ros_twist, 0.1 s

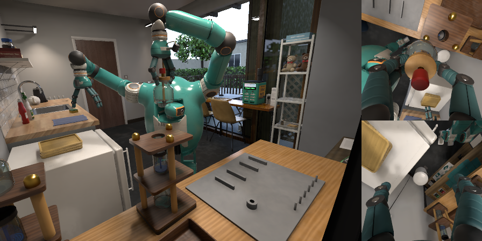R 251 -422 1157, 0 0 -100, 0 100 0, 126, tips 0 -75 146, 12 74 147, -12 74 147. L 398 34 1274, 0 0 -100, 87 -50 0, 46, tips 0 32 145, 12 -32 146, -12 -32 147. Base. Camera 1101 191 1315, -95 -12 -28, -12 99 -5

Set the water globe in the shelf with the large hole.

right_twist: {linear: {x: 0.000, y: 0.000, z: 0.000}, angular: {x: 0.00, y: 0.00, z: 0.00}}
right_gripper: {position: 0.126}
right_thumb: {thumb_x: 0.000, thumb_y: 0.000, thumb_z: 0.000}
right_index: {index_x: 0.000, index_y: 0.000, index_z: 0.000}
right_middle: {middle_x: 0.000, middle_y: 0.000, middle_z: 0.000}
left_twist: {linear: {x: 0.000, y: 0.000, z: 0.000}, angular: {x: 0.00, y: 0.00, z: 0.00}}
left_gripper: {position: 0.031}
left_thumb: {thumb_x: 0.000, thumb_y: 0.000, thumb_z: 0.000}
left_index: {index_x: 0.000, index_y: 0.000, index_z: 0.000}
left_middle: {middle_x: 0.000, middle_y: 0.000, middle_z: 0.000}
cmd_vel: {linear: {x: 0.042, y: -0.052}, angular: {z: -0.07}}
